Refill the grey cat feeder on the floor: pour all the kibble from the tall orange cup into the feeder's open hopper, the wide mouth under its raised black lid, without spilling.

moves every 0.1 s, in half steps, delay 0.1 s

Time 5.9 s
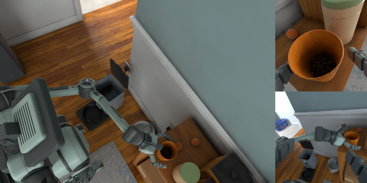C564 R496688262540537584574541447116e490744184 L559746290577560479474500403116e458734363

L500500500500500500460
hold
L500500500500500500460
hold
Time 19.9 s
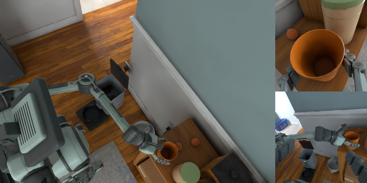C564 R496688262540537584574541447116e490744185 L559746290577560480475500403073e459727366

hold
L500502500500500500540
L500502500500500500540
L500502500500500500540
L500502500500500500540
L500502500500500500540
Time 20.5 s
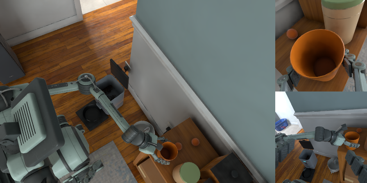C564 R496688262540537584574541447116e490744185 L559746290577560480475500403080e459727366

L500498500500500500536
hold
hold
hold
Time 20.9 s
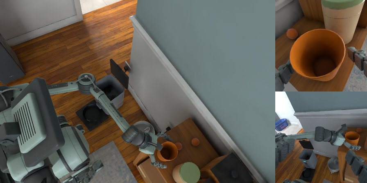C564 R496688262540537584574541447116e490744185 L559746290577560480475500403116e459727366

hold
L498500499
L490494502
L482486505
L472474509
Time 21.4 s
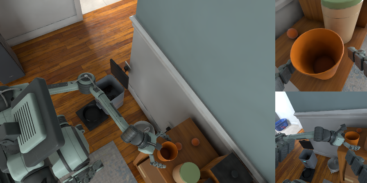C564 R496688262540537584574541447116e490744185 L557744290577560480475500403116e458726368

L462468510
L454460513e489476532
L447454514
L444448515
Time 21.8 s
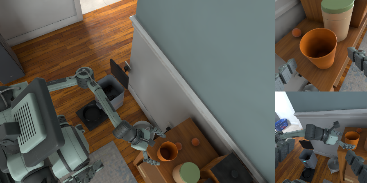C564 R497688262540537584574542447116e490744185 L548737293577560480475500403116e456723373

L447448514
L455454511
L464462510
L474472508
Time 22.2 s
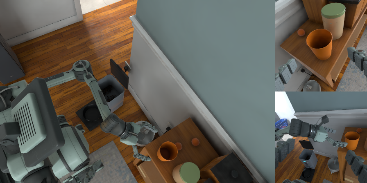C564 R496688262540537584574542447116e490744185 L536725296577560480475500403116e453717380

L483480503
L493490501
hold
hold
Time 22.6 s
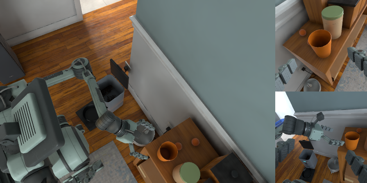C564 R496688262540537584574541447116e490744184 L534723296577560480475500403116e453716381

L500500500
hold
hold
hold
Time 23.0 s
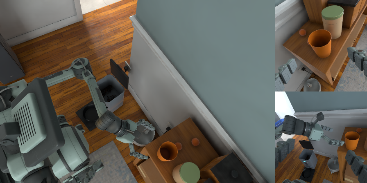C564 R496688262540537584574541447116e490744184 L534723296577560480475500403116e453716381

hold
hold
hold
hold
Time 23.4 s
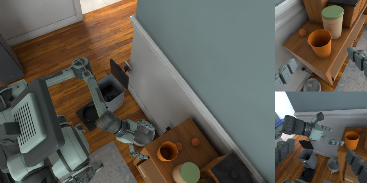C564 R496688262540537584574541447116e490744184 L534723296577560480475500403116e453716381

done
